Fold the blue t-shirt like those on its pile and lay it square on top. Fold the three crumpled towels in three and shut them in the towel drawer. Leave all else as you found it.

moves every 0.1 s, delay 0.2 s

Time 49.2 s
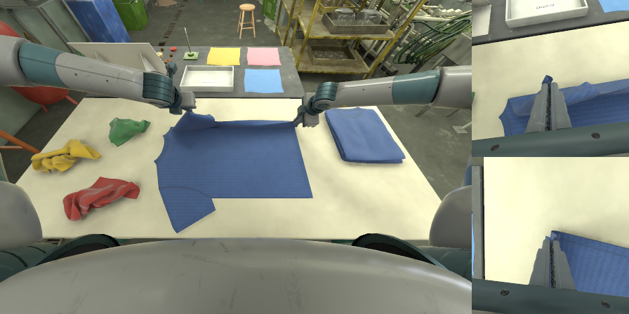C558 R573644386501589545499545411004e632544309 L448617379502578563600500497004e371531316 E500558

R500506484509500500500 L500522456503500500500e497526501
R500507486508500500500 L499525459e499528502
R499508487508500500500 L499529462503500500500e502531504
R500509489508500500500 L499531467
R499510490509500500500 L500534471503500500500
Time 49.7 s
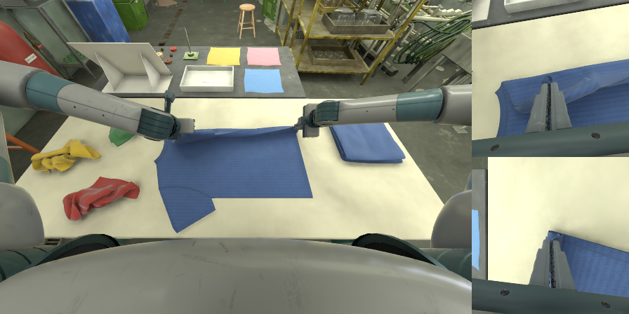C558 R573646380501583556499556417004e637549304 L448626360502575566600500497004e368540316 E500558

R500510491509500500500 L500535476
R499510493509500500500 L500537479503500500500e500550496
R499509495508500500500 L499534485e499546493
R497509496507500500500e503526492 L499531489503500500500
R491507497505499501500e504541485 L499523494
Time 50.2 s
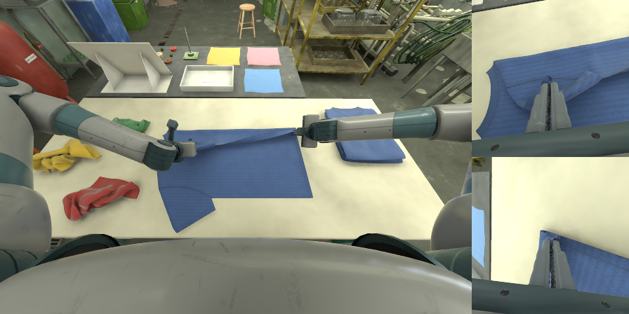C558 R573651376501576565499565424004e639557300 L447640350502573569600500498004e369556317 E500558

R490505498504499501500e506555476 L500516496
R496502499e507559468 L500510498
R508501499503501499500e508556463 L500507499
R511500499e505540471 L500504499
R509499499
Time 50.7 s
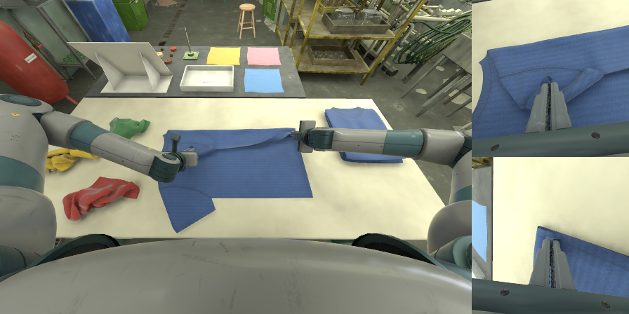C558 R570653376500572569499569428004e641574293 L447649348502571570600500497004e370567315 E500558

hold
hold
hold
hold
hold
hold
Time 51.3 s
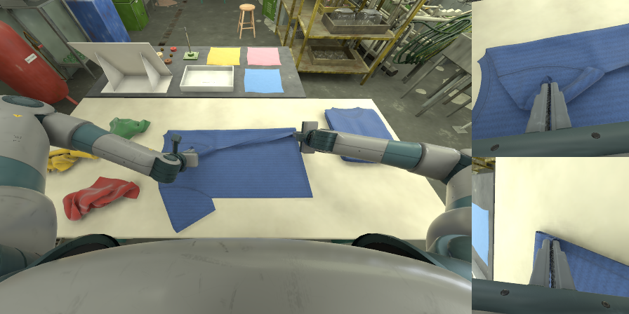C558 R573653376501571570499570429004e643584286 L447650348502571570600500497004e370568315 E500558

hold
L500500500
hold
hold
hold
hold
L499499499
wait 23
R499497500 L500493502
R499495501 L500486505
R499493503 L500477510
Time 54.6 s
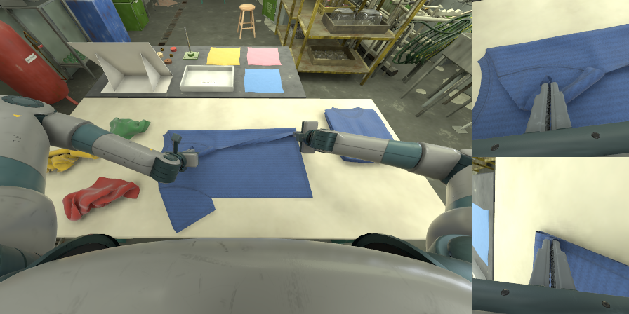C558 R573653376501571570499570429004e643584286 L447650348502571570600500497004e370568315 E500558

R500492503 L500472514
R500492503 L500469518e497473502
R500492503 L500469520e499470503
R500493503 L500469523
R500494502 L500469527
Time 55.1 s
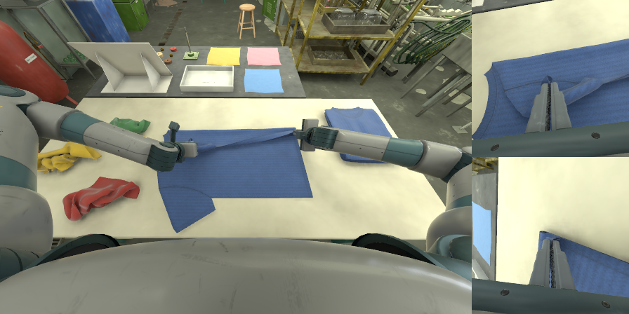C558 R573651377501571570499570429004e643583287 L448640354502571570600500497004e368561315 E500558

R500496501 L500470531
R500497501 L500471533e500475501
L500475529e502478501
L500482523501500500500e502482502
R499500498 L500496509
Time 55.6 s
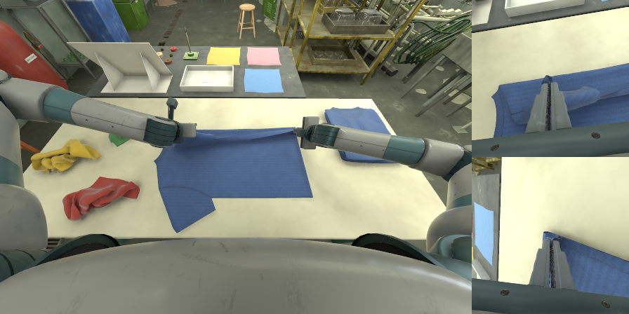C558 R573650378501571570499570429004e643582287 L448628366502571570600500498004e368550316 E500558

R499500498 L500509496
R499503498 L499522486
R499504497 L499531481
R500506497 L499534481e502527501
R500506497 L500534482e505526502
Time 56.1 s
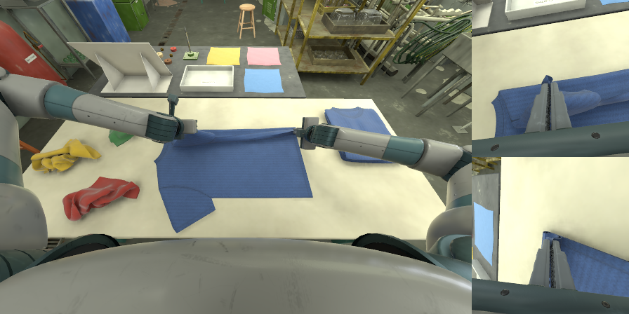C558 R573650378501571570499570429004e642582287 L448630368502571571600500498004e368548316 E500558

R500506497 L500528486
R500504497 L500521490
L500512494
hold
hold
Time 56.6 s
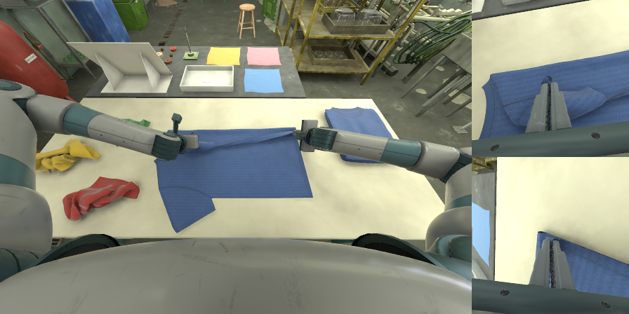C558 R573653377501571570499570429004e642584287 L448642362502571571600500498004e369558316 E500558

hold
hold
R500496501499500500500 L500491504
R499493503497500500500 L499482508499500500500
R499489507495500500500 L500471515498500500500e500473502
R499486509493500500500 L500464520e499466502
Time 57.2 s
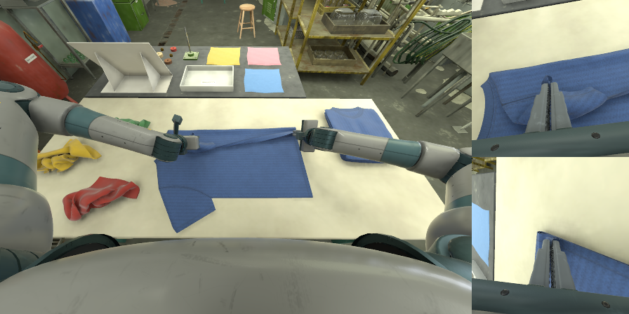C558 R573653377501571570499570429004e642584287 L448642362502571571600500497004e369559316 E500558

R500486510492500500500 L500461525498500500500
R501486510492500500500 L500462527497499500500
R500488510492500500500 L500465530
R500489511491500500500 L500468531497500500500e505473502
R500491511491500500500 L500472532497500500500e506473503
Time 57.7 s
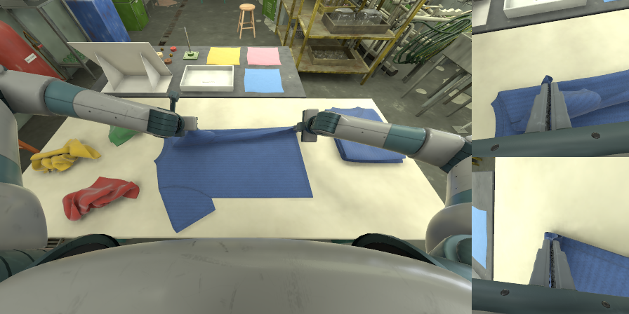C558 R573647381501578562499562422004e641579291 L448627372501573568600500498004e369546317 E500558

R500492512492500500500 L500474534496500499500e507474503
R500493512492500500500 L500477535495500499500e511476505
R499493512492500500500 L500479538494500500500
R499494513491500500500 L500481540494500500500
R500495512492500500500 L500483541494500500500
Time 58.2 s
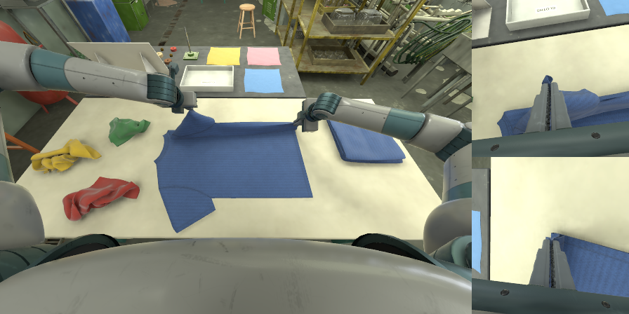C558 R573645387501586552499552414004e638574297 L448617387502577564600500498004e371535317 E500558

R500496510493500500500 L500487535495500500500
R500497507495500500500 L500491527
R499498504 L500495516
L500497507500500500500
hold
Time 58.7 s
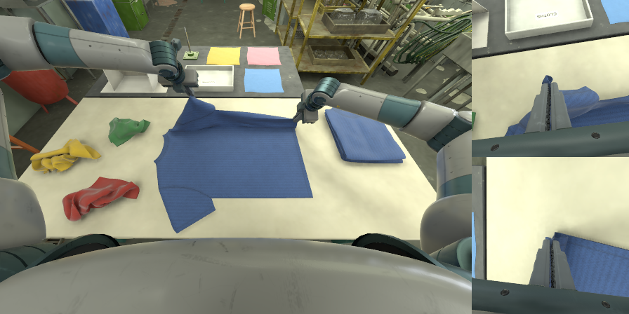C558 R573643391500590543499543410004e634571303 L448611402501582557600500498004e377530321 E500558

hold
hold
hold
R500499499
hold
R501499499
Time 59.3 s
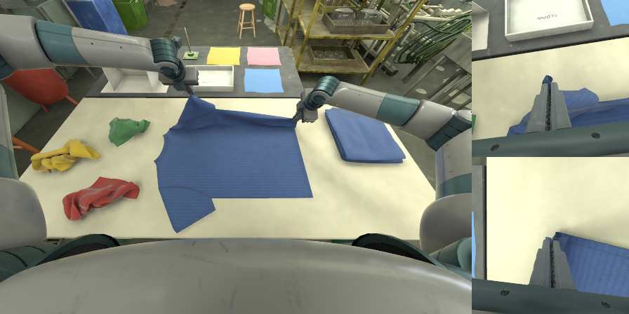C558 R573643392500591542499542409004e633571304 L448611403501582557600500498004e378530321 E500558

hold
hold
hold
R499499499
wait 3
R500499499
hold
R500499500499500500500 L499499501
R500499501497501500500 L499501508499500500500e507501505
R500500503495501500500 L500504516498500500500e512501508
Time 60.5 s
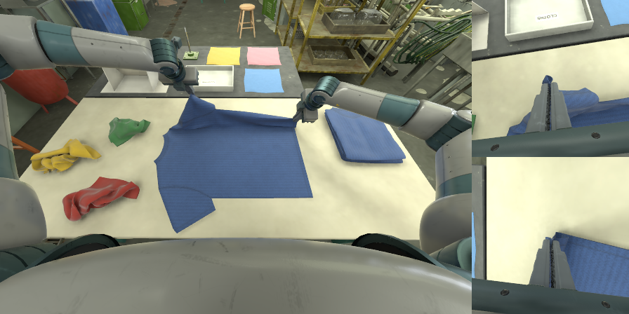C558 R573643392500591542499542409004e633571304 L448611403501582557600500498004e378530321 E500558

R500500505492500500500 L501509526497500500500e519505513
R500502507490500500500 L501513533496500500500e524509516
R499501509488500500500 L501516536496500500500e526512517
R500502510488500500500 L500518536496500500500
R499501511488500500500 L500519534
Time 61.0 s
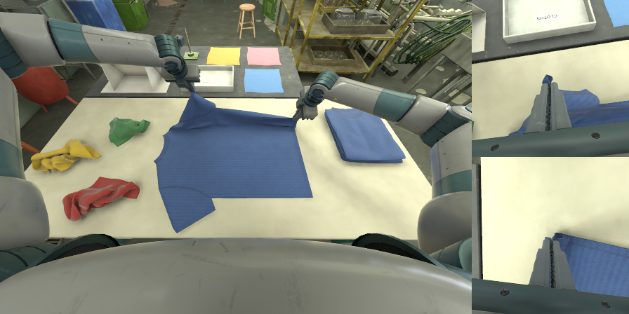C558 R573644394500594535499535406004e630570307 L449614411501584554600500498004e383531325 E500558

R499503511488500499500 L500522533499500500500
R499505512489500499500 L501525531499500500500
R499507512489500499500 L500526529
R500508510491500500500 L500522523
R500506506494500500500 L500515514
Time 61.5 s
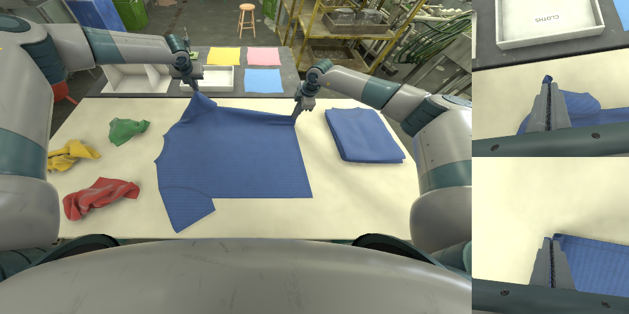C558 R573646399500598518498518402004e620569316 L449623426501586550600500498004e394538331 E500558

R500502500499500500500 L500505499
R500498495504500500500 L500496485502500500500e493496497
R500496491507500500500 L499491471503500500500e482489492
R500495488509500500500e519499487 L499489463e477486489
R500496487510500500500e521499485 L498490459502500499500e475488487
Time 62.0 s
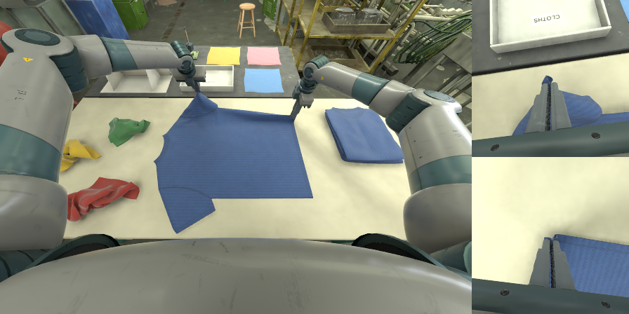C558 R573648401500599511499511401004e615570319 L449629430501586550600500498004e398543332 E500558

R500496486510500500500 L498493458502500499500
R499498486510500500500 L498496458503500500500
R499498486510500500500 L499498458504500500500
R499498486511500500500 L499501458504500500500
R500499486511500500500 L499503458505500500500e481504489
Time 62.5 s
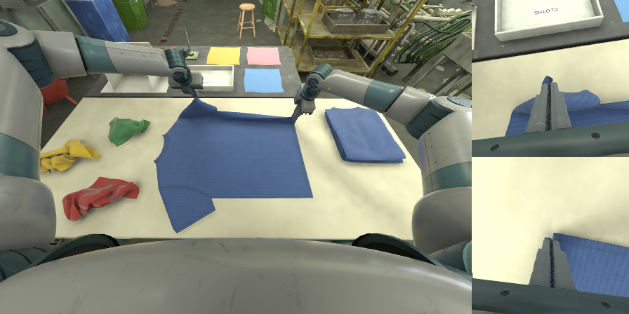C558 R574647396501597525498525403004e625569312 L449626415502584554600500498004e386538327 E500558

R499499485511500500500 L499504458505500500500e483507490
R499500485511500501500 L499506459505500500500e484507490
R500500485511500501500 L499508460504500500500
R499501485510499500500 L500511460504500500500
R500501486510500500500 L500514461504500500500
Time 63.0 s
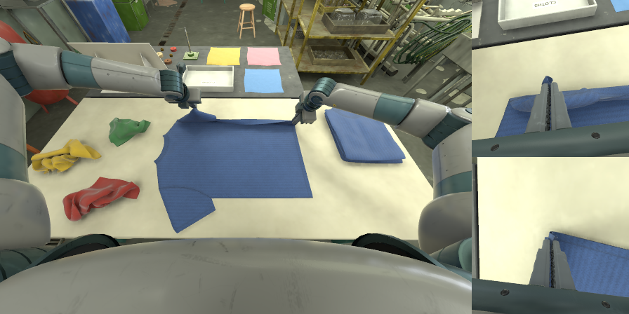C558 R573647391501592540498540408004e632571305 L448627397501580560600500498004e377540322 E500558

R499503485511500500500 L500518462504500500500
R499505485511500500500e507509487 L499520463504500500500e493523495
R499505485511500500500e509509484 L499521464504500500500e494523495
R500506486511500500500 L500523465504500500500e495526496
R499507486511500500500 L500524466504500500500e496528496
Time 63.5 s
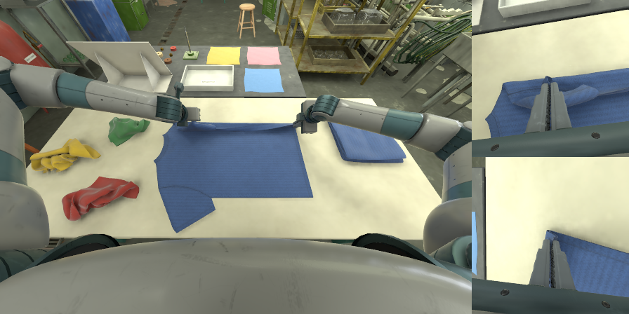C558 R573648385501584554499554416004e638574297 L448633382501576565600500498004e372547319 E500558

R500508487511500500500 L500526467504500500500e499529497
R500508488511500500500 L499525470504500500500e498528496
R499507490509499500500 L499522476e500524497
R499505492507499500500 L499516482502500500500e500519497
L500509490e500510499
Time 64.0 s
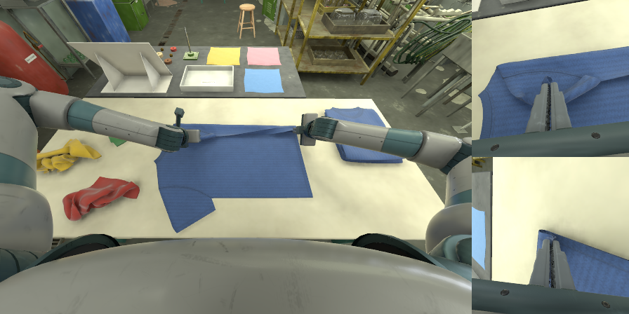C558 R573652380501575566499566425004e641580290 L448644368502572569600500498004e370559317 E500558

Le500504500
L500500498
hold
hold
hold
L500499498
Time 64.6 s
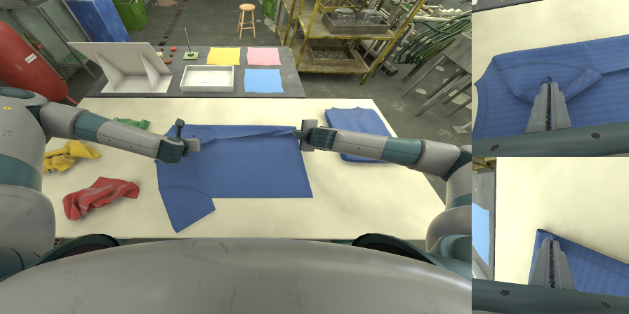C558 R573653378501571570499570429004e642582288 L448649363502571570600500498004e370563316 E500558

R500499498 L499499494
R500499497 L499499490
R500499496 L498499487
R499499496 L498498486
R499499497 L498498487
R499499497 L499498490
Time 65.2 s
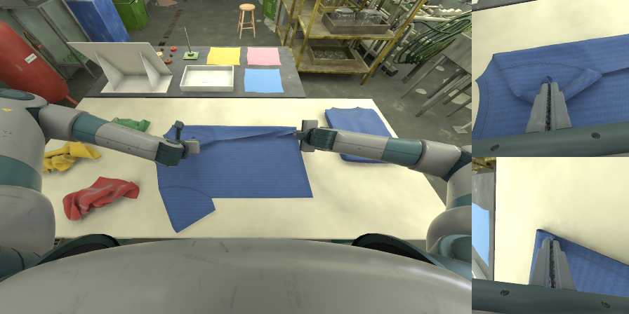C558 R573653377501571570499570429004e642582287 L447648360502571571600500498004e370564316 E500558

L499498494
L500498496
hold
hold
hold
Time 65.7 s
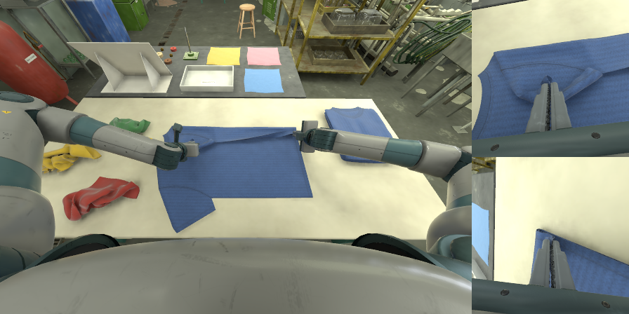C558 R573653377501571570499570429004e643582287 L447648357502571570600500498004e369565315 E500558

hold
R500497499500500500510 L500499499500500500521
R500496499500500500522 L500498499500500500540e501496502
R500494498 L500497498500500500540e501496502
R500493497501500500504 L500496497500500500521e500497501
R500490492 L499494493e498498499
R500486486500500500506 L499490489e499495500
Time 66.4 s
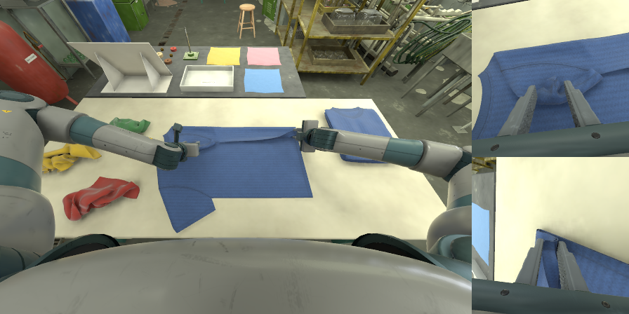C558 R573652377501571570499570429026e643582287 L447647357502571570600500498049e369564315 E500558

R499480479495500500500 L499484482496500500500
R500475474490501500500 L499478476491500500496
R499469471485501500500 L499471473485500500500
R499466469482500500500 L500468472482500500494
R499468470480500500500e503481505 L500470476480500500500e496454499
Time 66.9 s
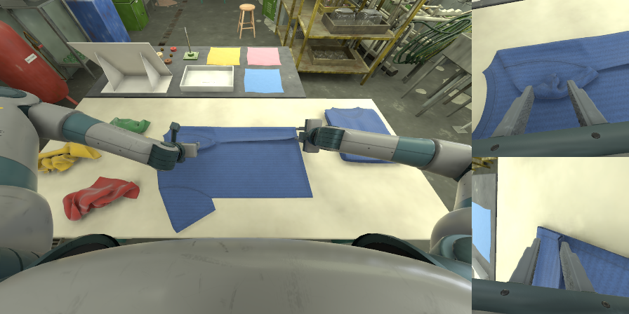C558 R573646371501574567499567426036e645578285 L447643352502574568600500498056e368561315 E500558

R500473474481500500500e500474510 L500475480482500500500e498458499
R499483482486500500500 L500483488487500500500e500470499
Le500486499
R499497496
L500499498
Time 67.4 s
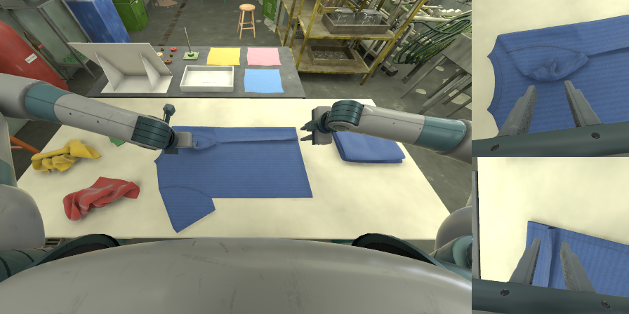C558 R573635360501588547498547412036e647568288 L447632343501588548600500497050e366545314 E500558

hold
hold
hold
R499499500499500500500 L500500501499503501497
R499499502498500500497 L501500504497507502495
R500500505496500500500 L502500508496512504500
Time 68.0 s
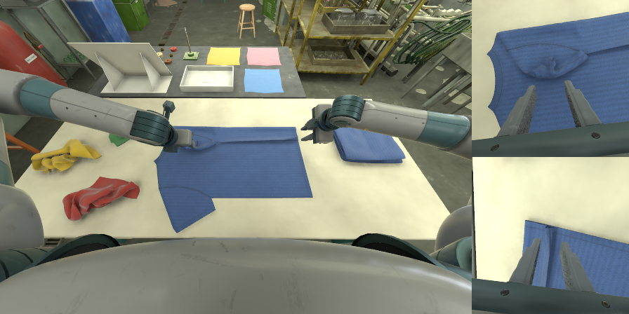C558 R573634359501589545498545411036e646567288 L447631343501589546600500497050e366543314 E500558

R500500507495500500500 L503500510495516505496
R500501508494500500500 L504501511494519505500
R499501508493500500497 L504501512493520505497e505484502
R499502508493500500500 L503501512493520505500e506483503
R499502508493500500500 L503502512494520505497e509484505
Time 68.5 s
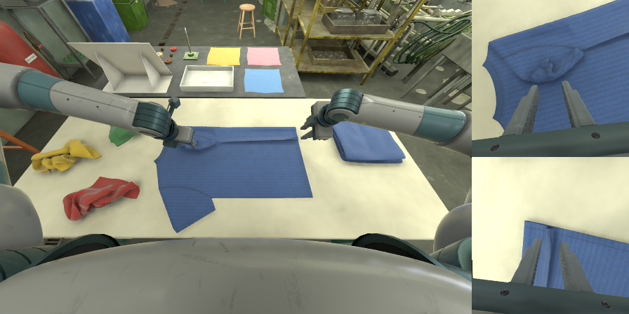C558 R573635361501592540498540408033e645566291 L448632346504592540598505480041e366540314 E500558

R500503508493500500500 L502502512494520505500e511487506
R500503508494500500497 L502503512494519506496
R500504508494500500500 L501503513494519506500
R500504508494500500500 L501503513494519506497
R499504508493500500500 L501504513494520505500
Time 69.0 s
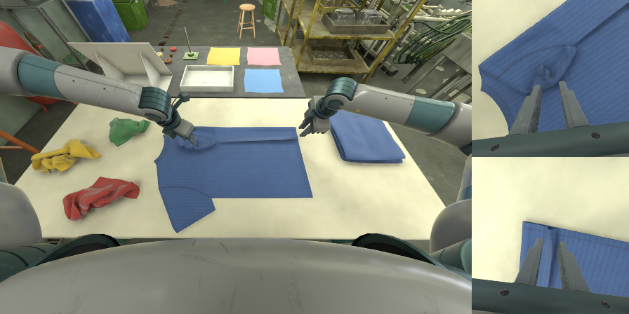C558 R573636365500595530498530405027e642566296 L449633352506595529587509452031e369533316 E500558

R499504508493500500497 L501504513494520505497
R499505508493500500500 L500504513494520505500
R499505509494500500500 L500504513494520506497
R500505509494500500500 L500505513494520506500e520496513
R499505509494500500496 L499505513494519506497
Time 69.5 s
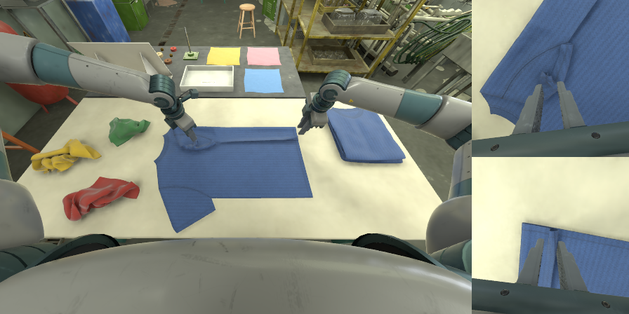C558 R573638369500598520498520402024e638566301 L450635357505598519569510428025e374531319 E500558

R499505509493500500500 L499506514494519505500
R499506508493500500500 L498506514494520504500
R499506508493500500500 L499508514494520503500
R500507509494500500497 L499510515494521501497
R499509509494500500500 L499513515494521501500
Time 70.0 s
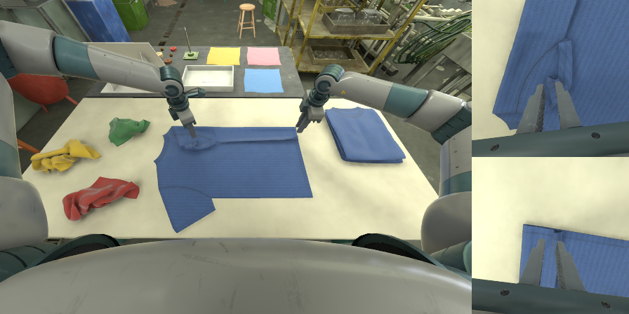C558 R572641373500600510498510401020e632567306 L450638363501600508545507411019e382530324 E500558

R499510510494500500500 L498516515495521500500
R499512509493500500500 L498517515495520500500
R500512509494500499497 L498518515495520500500
R499510507495500500500 L499516512496517500500e516516510
R499508506497500500500 L499513509497513500497
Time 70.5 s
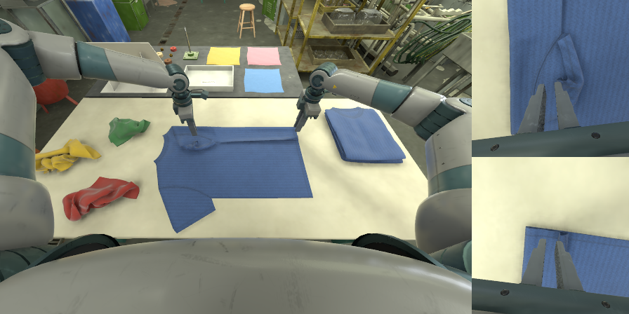C558 R572645377499600500498500400017e626568311 L449644370501600499516499401016e386537327 E500558

R499511503498500500500 L499514505
R500515500 L499516502
R500519499 L499518500500501500500
R499518499 L499519499
R500516499 L500516499
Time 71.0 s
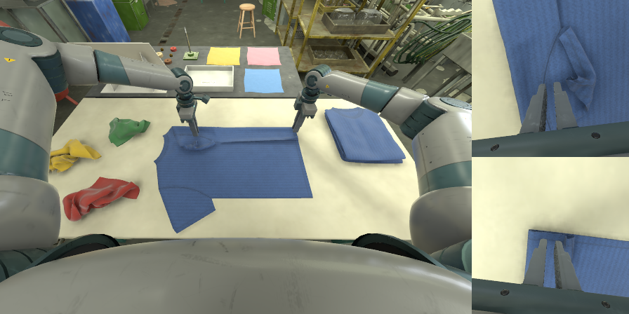C558 R572651380500600494498494400014e622571314 L449651374500600494498494400013e391543330 E500558

R500511499 L500512499
R500507499 L500507499
hold
hold
hold
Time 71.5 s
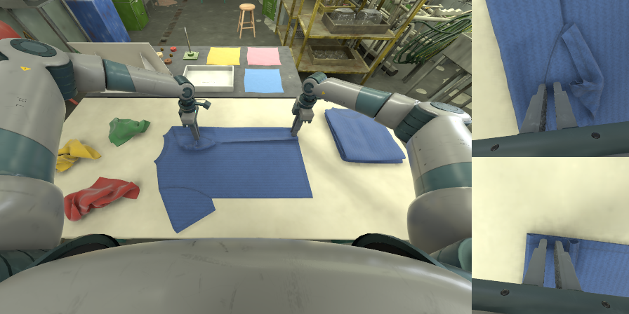C558 R572657380500600494498494400014e621574314 L449657374500600494498494400013e392547331 E500558

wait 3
L500500499
hold
hold
R500501499 L500501499
R500502499500500500509 L500502499500500500515
R500502497 L500502496
R500502494500500500514 L500502493500500500518
R500502492 L499502490
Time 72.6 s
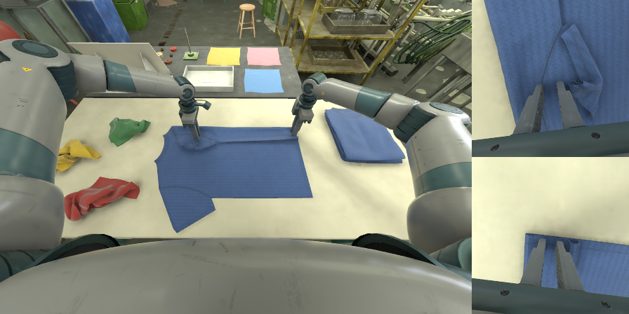C558 R572658380500600495498495400022e620574315 L449658374500600494498494400028e392547331 E500558

R500502492499500500509 L499502489500500500515
R500502491 L499501487e500498500
R499502491499500500509 L499502487499500501514
R499502491 L499501487
R500502491499500500509 L499502487499500500514
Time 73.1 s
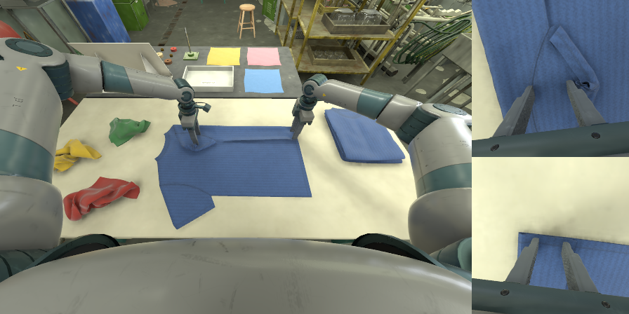C558 R572658378500600495498495400050e622574314 L449658371500600495498495400070e390547330 E500558

R500502491 L499501487
R500502491499500500509 L499502487499500500514
R500502491 L499501487
R500502491499500500509 L499501487498500500514
R500501491 L499501487
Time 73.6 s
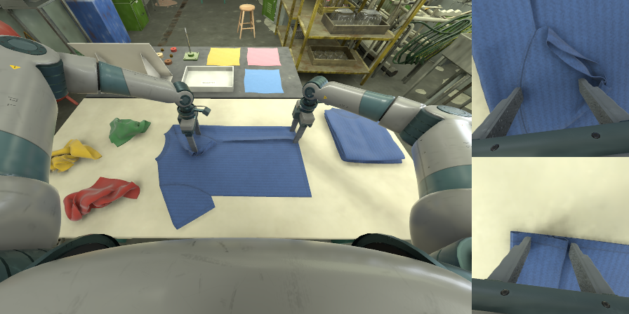C558 R572658375500600496498496400068e624574312 L449658367500600496498496400100e389545330 E500558

R500502491498500500508 L499501488498500500514
R500501491 L499501487
R500502491 L499501488
L499501490
hold
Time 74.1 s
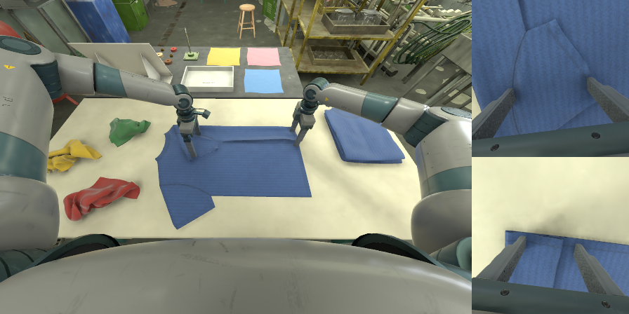C558 R572658373500600496498496400086e625574311 L449658362500600495498495400128e387545329 E500558

hold
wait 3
R500499497 L499498498e504498502
R500493497e498491503 L499492498e503492502
R500484497e498483503 L499484498e503485501
R500474498e498476503 L499475498e501479500
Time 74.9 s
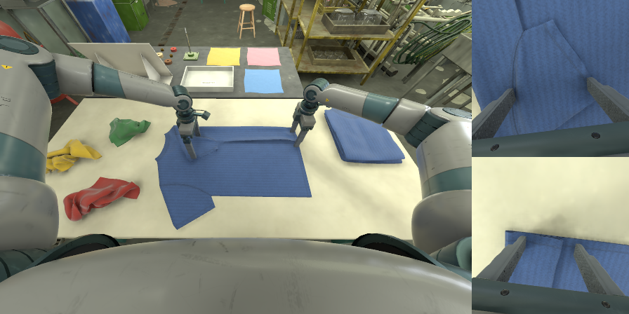C558 R572658372500600496499496400086e626574310 L449658361500600495498495400128e386544328 E500558

R500470498e498475502 L499470498e500476500
R500471498e498475502 L499471498e501476500
R500474498e497477502 L500475499e501478501
R500474499e497476502 L500475499e502477501
R499473499e497475502 L500474500e502476501
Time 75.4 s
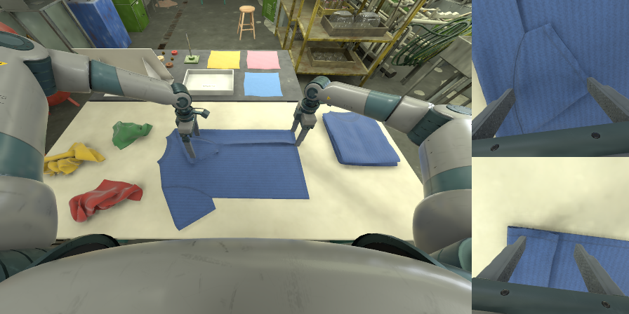C558 R572656371500600494498494400086e626572310 L449655360500600494498494400128e386542328 E500558

R499473499e497475502 L500472499e502475501
R499473499e497475502 L499473499e502476501
R500474499e497475502 L499474499e502476501
R500474499e497475502 L499474499e502476501
R500473499e498475502 L500473499e502476501
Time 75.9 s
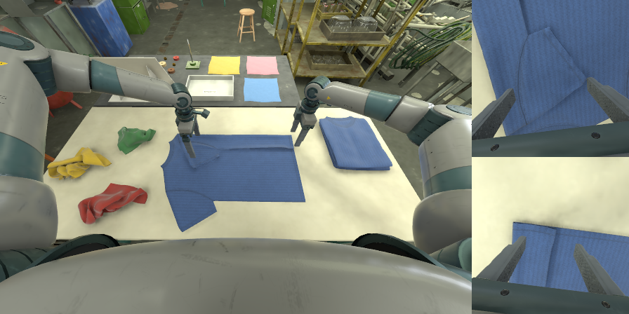C558 R572656371500600494498494400086e626573310 L449656360500600494498494400128e386542328 E500558

R500475499e498478502 L500476499e502479501
R500478499e498480502 L500479499e502481501
R499480499e497482501 L500481498e502483501
R499484499e496482502 L500484499e503484502
R499490499 L500489499
